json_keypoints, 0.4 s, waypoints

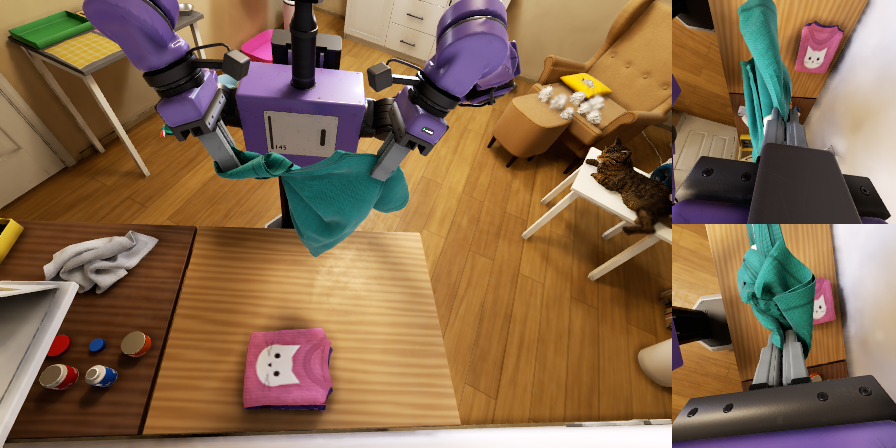R 465 -89 527, 14 36 -92, 99 3 16, 7. L 459 154 527, 16 -35 -92, 99 3 16, 7. Base. Camera 817 48 883, -56 8 -82, -1 100 10
{"right": {"points": [448.3, -131.3, 638.0, 452.2, -89.0, 525.0, 478.7, -88.2, 529.4]}, "left": {"points": [440.4, 195.3, 638.2, 472.2, 154.1, 529.3, 446.0, 153.3, 525.2]}, "base": [0.0, 0.0, 0.000]}

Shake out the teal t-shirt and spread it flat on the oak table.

{"right": {"points": [447.6, -129.1, 639.2, 451.5, -89.6, 525.1, 477.4, -84.4, 531.0]}, "left": {"points": [442.5, 202.1, 609.7, 472.0, 148.2, 505.8, 446.8, 147.3, 502.3]}, "base": [0.0, 0.0, 0.001]}
